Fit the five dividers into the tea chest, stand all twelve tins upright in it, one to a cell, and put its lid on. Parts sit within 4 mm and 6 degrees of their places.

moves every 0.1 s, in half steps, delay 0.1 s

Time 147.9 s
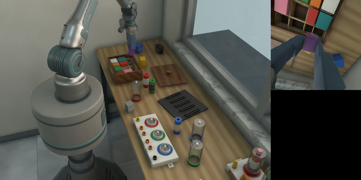C539 R490714628500600502464499593030e458588564

R498528482497506501500
hold
R497498497
hold
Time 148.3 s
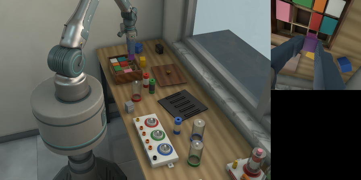C539 R490719625500600500468499595030e459588564

hold
R499518497502500501500
R499538497503502503500
R499548496505502504500
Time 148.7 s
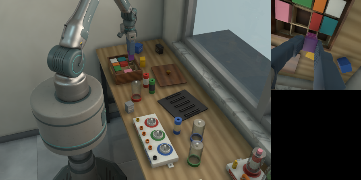C539 R489721625499600501468499595030e459588564

R499544497
R499542497
R499542497
R499540497
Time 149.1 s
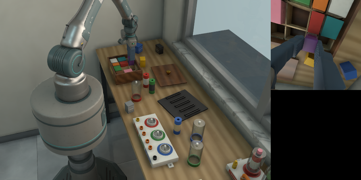C539 R490731625498600503469496595030e462593567

R499536497500500500510
R498522499500500500507
hold
hold
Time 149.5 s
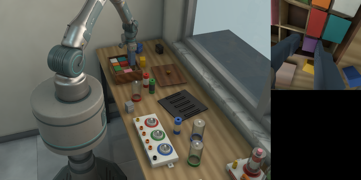C539 R490737625498600503469497595040e463598570

hold
hold
R498464499
R503434497502500501528
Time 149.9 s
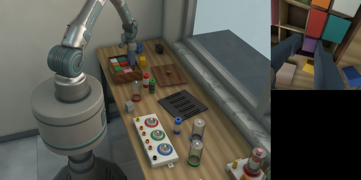C539 R490736625498600503469497595037e463597570

R526424485502498501500
R556444470502496501500
R585468458504494501500
R597486450506492502500
